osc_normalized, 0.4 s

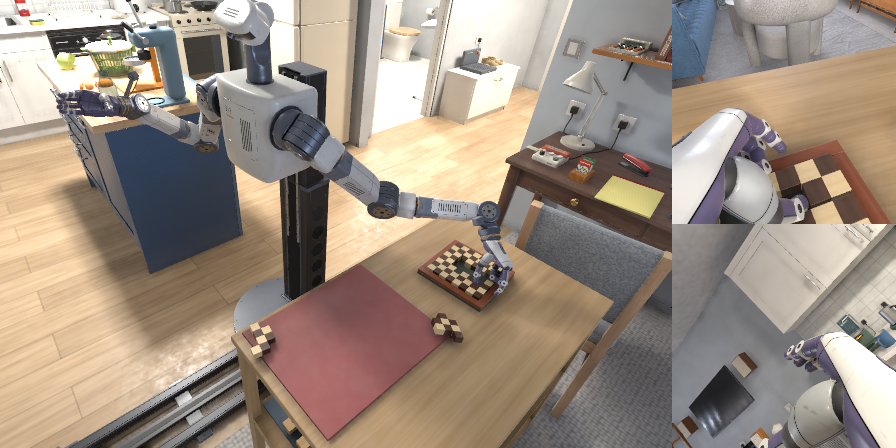R 434 -285 463, 45 88 15, 80 -47 37, 96, tips 15 -12 123, 21 106 124, 4 106 125, -13 107 122, -28 104 102. L -232 703 39, 51 2 -86, 0 -100 -2, 32, tips 15 -16 124, 16 -83 126, 6 -44 73, -10 -40 63, -21 -39 57. Base. Camera 719 955 883, -59 -55 -60, -71 71 5

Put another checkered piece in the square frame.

[0.000, 0.000, 0.000, 0.000, 0.000, 0.000, -1.00, 0.000, 0.000, 0.000, 0.000, 0.000, 0.000, 0.000, 0.000, 0.000, 0.000, 0.000, 0.000, 0.000, 0.000, 0.000, -0.003, 0.002, -0.002, 0.000, 0.000, 0.000, 0.01, -0.006, 0.050, -0.008, 0.000, 0.000, 0.000, 0.000, 0.000, 0.000, 0.000, -0.002, 0.006, -0.003, -0.005, 0.015, 0.000, 0.000, 0.000]
